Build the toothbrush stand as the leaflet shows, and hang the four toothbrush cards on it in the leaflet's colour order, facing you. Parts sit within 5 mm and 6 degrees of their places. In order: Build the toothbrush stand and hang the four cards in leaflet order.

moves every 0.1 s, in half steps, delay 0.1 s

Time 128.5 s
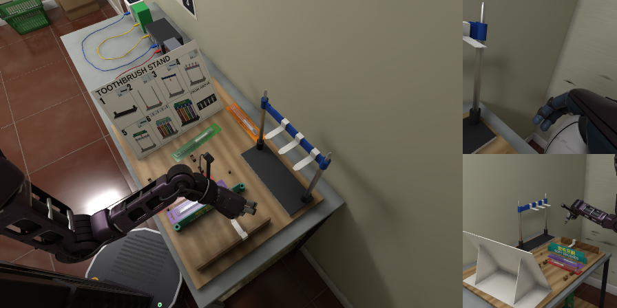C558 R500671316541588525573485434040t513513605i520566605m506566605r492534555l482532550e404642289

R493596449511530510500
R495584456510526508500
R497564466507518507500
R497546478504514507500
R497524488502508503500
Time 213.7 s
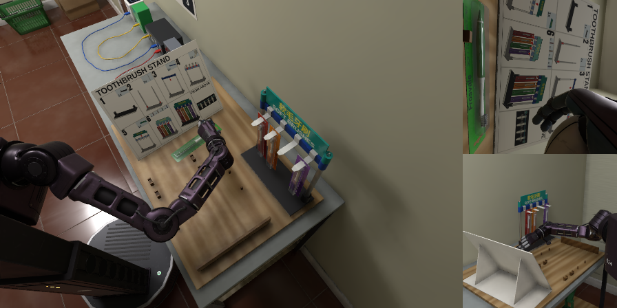C558 R468692401519566573416472547040t512513605i520565605m505566606r491533555l482533550e445665307

R458526527439506520500e529472552
R468522521443512515500e526474550
R477516515449518509500e521476543
R484510513457520504500e517478537
R492506510465520501500e515476531
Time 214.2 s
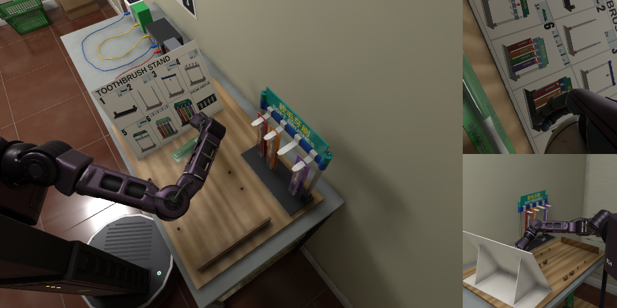C558 R460699406512594533424487564040t512513605i520565605m505566606r491533555l482533550e451659317

R495504508473518499500e512482526
R496500505480514499500e508488519
R497500502489508498500
R498498501494504499500
hold
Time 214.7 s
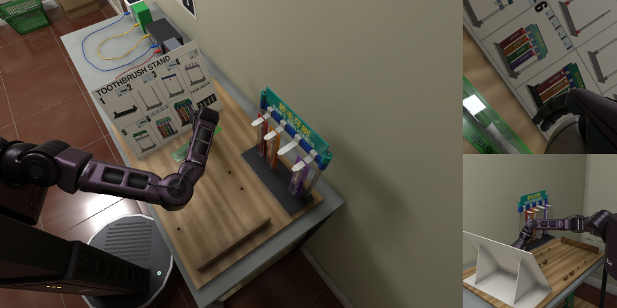C558 R459700407515598515432500573040t512513605i520565605m505566606r491533555l482533550e453656321

hold
hold
R497516499t500503500i499498500m500498500
R499534498501500502500t501510499i499495500m500495499r500501499l501500499
R499544498t500505499i500497499m500497499r500501500l501500500
R499542498t500499500i500501500m500499500r500500501
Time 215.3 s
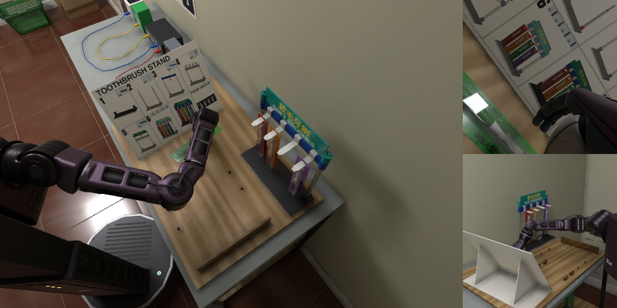C558 R459703406515598515432499573032t513518604i520562605m505563605r491534555l482533550e452658322

R499536498i500502500m500501500r500500501
R497532499
R497520499
hold
hold
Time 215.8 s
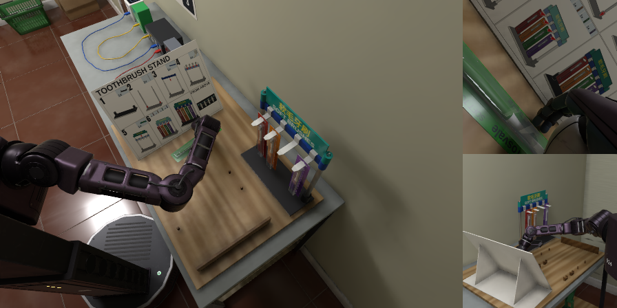C558 R459711406514598515432499573035t513515604i520563605m505563605r491534556l482533550e451660322

Rt500505500i500496500m500496500
hold
Rt500505500i500496500m500496500
Rt500504500i500496500m500496500
Rt500504500i500496500m500496500
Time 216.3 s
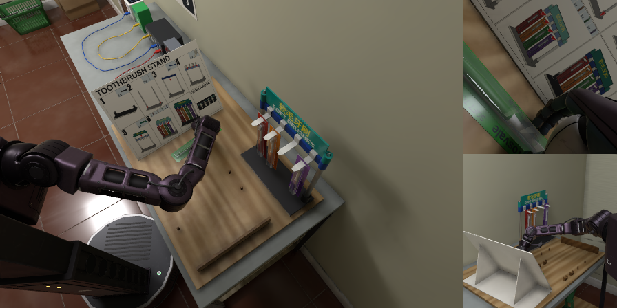C558 R459711406514598515432499573025t513521604i519560605m505558605r491534556l482533550e451660322

Rt500504500i500495500m500496500
Rt500499500i501495500m500496500
Ri501495500m500501500
Rt500501500i500499500m500499500
Rt501511498i499498499m500497499r500500499l500500499
Rt501519495i499494498m500492497r500500497l500500498
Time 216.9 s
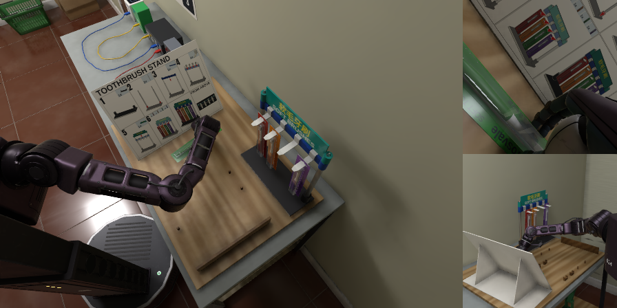C558 R459711406514598515432499573022t513521605i520555605m505556605r491534556l482533550e451660322

Rt502522492i499490497m500490496
Rr500500498l501500498
Rt502520493i499490497m499490496r500500498l501500498
R498500501r500500498
R498492501r500500498l500500498
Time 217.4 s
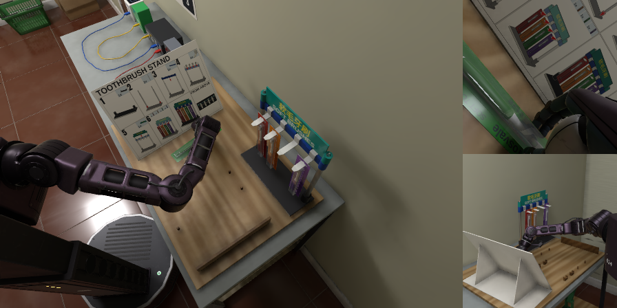C558 R459711406514598515432499573018t513524604i520555605m505555605r492534552l483533547e451660322

R498482501
R498466501r500500498l500500498
R497458499
R497468499t501514496i499493498m500493498r500501498l500501498
hold
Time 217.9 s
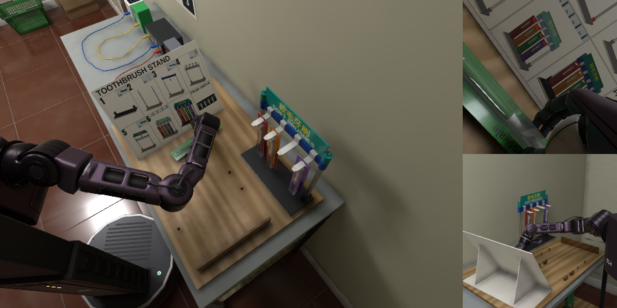C558 R459705406515598515432499573018t513524604i520555605m505555605r492533549l482533544e452658321

R498496501
R498498501r500501499l500501499
hold
R499488496501500497500
R503468486504502495500
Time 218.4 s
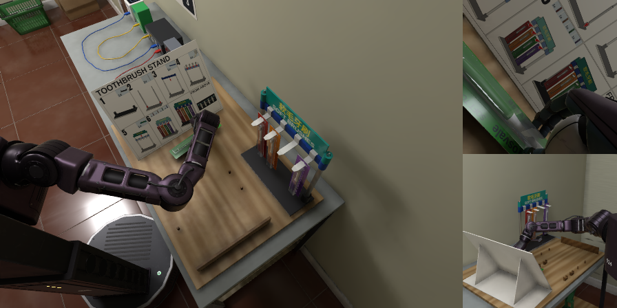C558 R459703406515598515432499573019t513524604i520555605m505555605r492535548l482535543e452657321

R508448468508502487500r500501499
R517434446514504477500
R526426426519504466500t501516495i499492498m500492497
R531422415521506462500t501519494i499491497m500491496
R531424413521506462500t502520493i499490497m500490496
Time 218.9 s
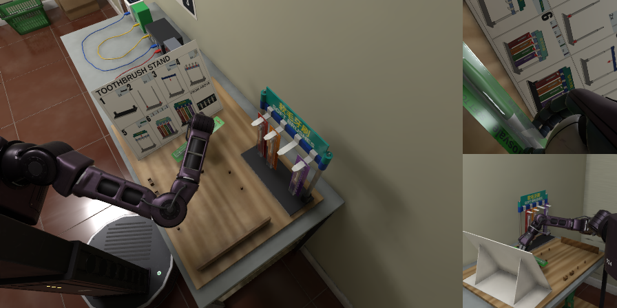C558 R465688393534590526434503575018t513524604i520555605m505555605r492536547l482535542e447661305

R532428417521506462500
R533432419522504464500
R534440423522504464500
R537448426522504464500
R540456429524504463500
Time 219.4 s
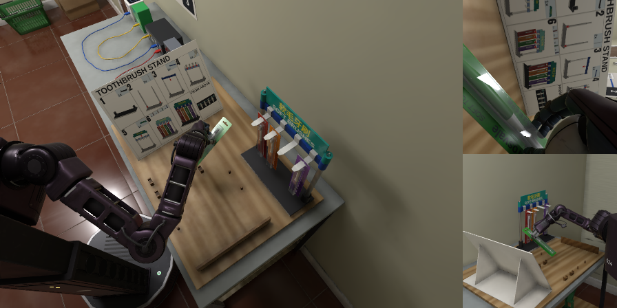C558 R474672374559570539439507579018t513524604i520555605m506555605r492536547l482535542e435666289

R542464432525502465500
R542474437526502466500
R547484441526502466500t501517495i498492498m499491497
R549494444526502466500t501514496i499493498m499493497l500501500
R552502447528500465500
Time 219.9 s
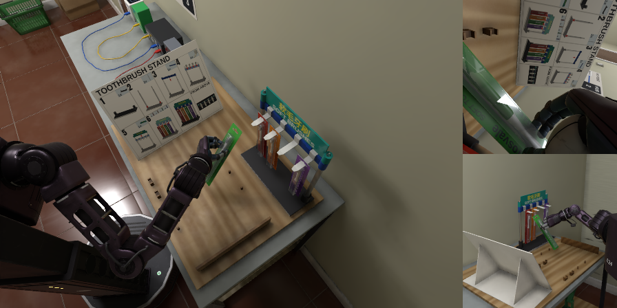C558 R486665359576542550442507581019t513524604i520555605m505555605r492536547l482535542e423675283

R552508452528500465500i499493498
R553512453528498465500t501517495i499492498m500492497
R553512453526498466500t502519494m500491497
R554514455526498466500t502521493i499490497m500490496
R554512455529500467500i498490497m499490496
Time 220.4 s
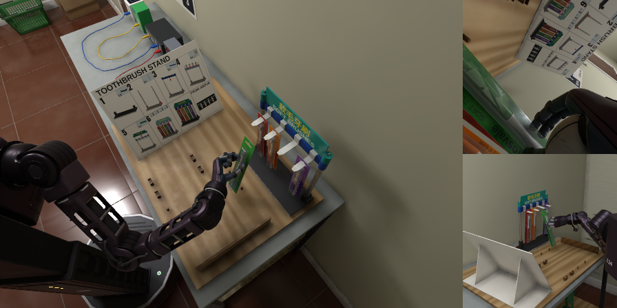C558 R499667348582508557442503582018t513524604i520555605m506555605r492536547l482536542e418685291

R554512458527500468500
R553512463524500470500t502520493e531496530
R550508477518500476500e539480515
R549506494513500484500e543472510
R544502509508500490500e542470509
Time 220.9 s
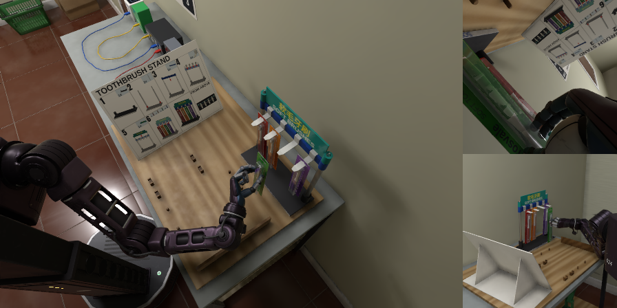C558 R512669340580480557442500581018t513524604i519555605m505555605r492536547l482536542e425684298

R541500519e539468505
R528500517e528474503
R512500511t501518494i499491497m500491496e516486502
Rt501514496i500493498m500493497
R497498502
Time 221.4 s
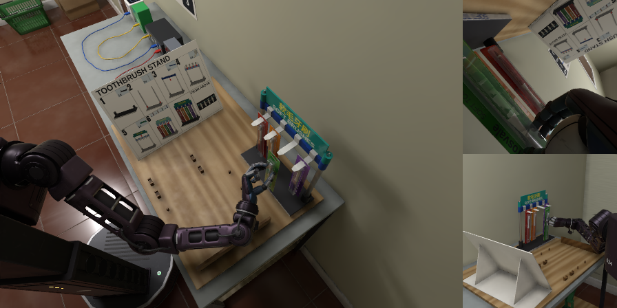C558 R518669343579477557442500581018t513524604i520555605m505555605r492536547l482536542e431679299

hold
R499498503i499493498
R504496507497502499500
R509494511494502499500
R512494514
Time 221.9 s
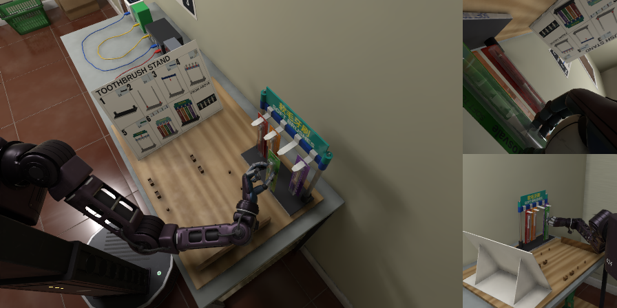C558 R519668344580478556443501582019t513524604i520555605m505555605r492536547l482536542e432679299

R513496513
R514498515
R518498517
R523498521
R529498522500502500500
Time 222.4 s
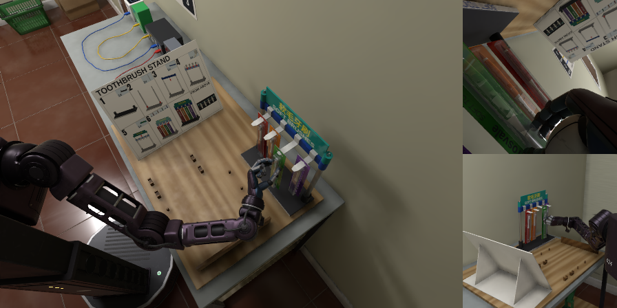C558 R524668347580478557443502582019t513524604i520555605m505555605r492536547l482536542e436676302

R529496522
R526496521
R517498515
R508502509
hold
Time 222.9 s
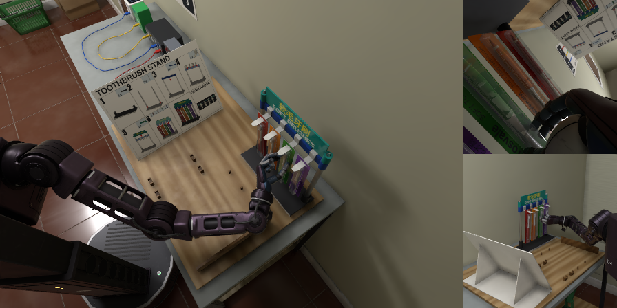C558 R530668351580478556443502582019t513524604i520555605m505555605r492536547l482536542e441671307

R497500502
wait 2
R496500501t501511497i499495499m500495499
R493500500t500504499i500498499m500498499
Rt500499500i500501500m500501500
Rt500497500i500503500m500503500
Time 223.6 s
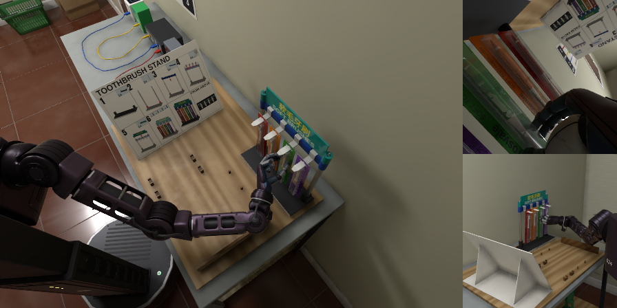C558 R529668350580478556443502582020t513523605i520556605m505556605r492536547l482536542e441672306

Rt500495500i500505500m500505500
R494498499t500492500i500508500m500508500r500499504l500499503
R480498491t500494500i500505500m500505500r500499503l500499502
R461498477t500497500r500498506l500499503
R437500462r500500503l501498503
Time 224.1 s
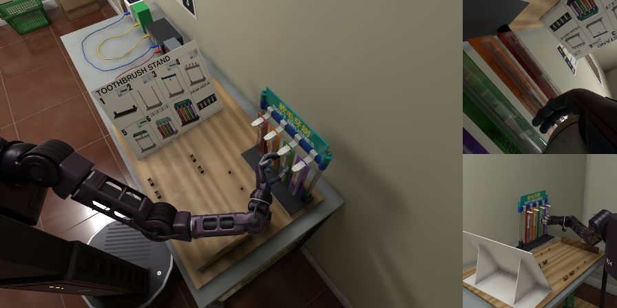C558 R527669349580479556443502582036t513515605i520563605m505563605r492535550l481535545e438674304

R421500451r500500503l501498503
R408496443r500500502l501499503
R402492437r500499502e415538446
R406490440
R416490448r500500501l500500501
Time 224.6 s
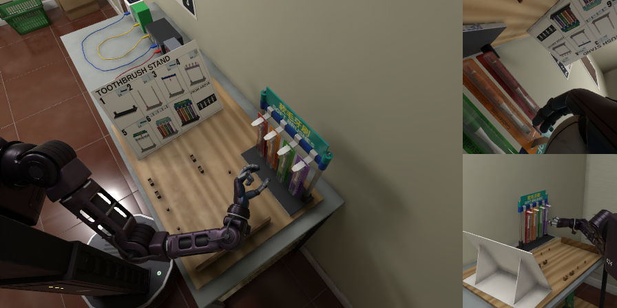C558 R508668336581479555444502583036t513515605i520563605m505563605r492534554l482533549e419684290

R434490462l500500501
R454492473
R474496486
hold
hold
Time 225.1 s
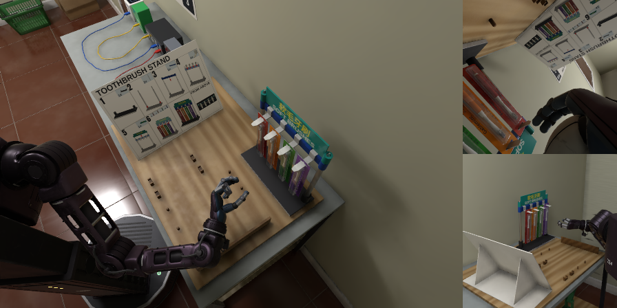C558 R496666328580479556443502582036t513515605i520563605m505563605r492534555l482533550e410686285

hold
hold
hold
hold
hold
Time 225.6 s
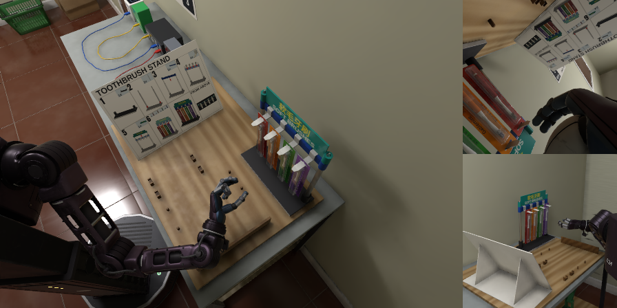C558 R496666328580478556443502582036t513515605i520563605m505563605r492534555l482533550e410686285

hold
hold
hold
hold
hold
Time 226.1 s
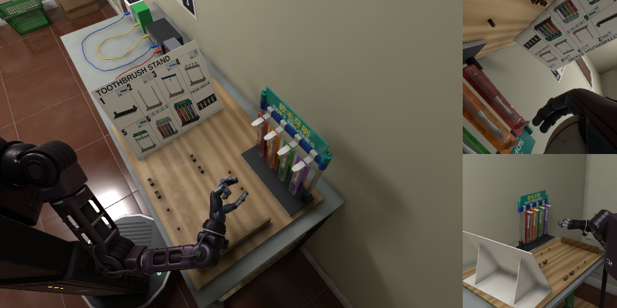C558 R496666328580478556443502582036t513515605i520563605m505563605r492534555l482533550e410686285

hold
hold
hold
hold
hold
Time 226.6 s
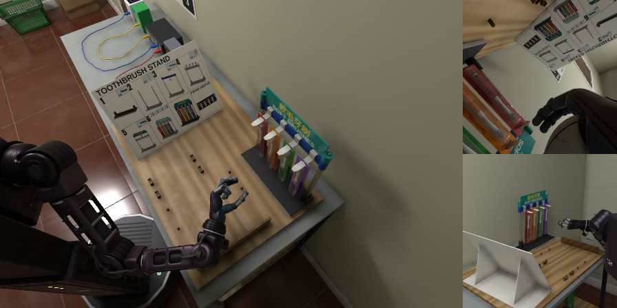C558 R496666328580478556443502582036t513515605i520563605m505563605r492534555l482533550e410686285

done
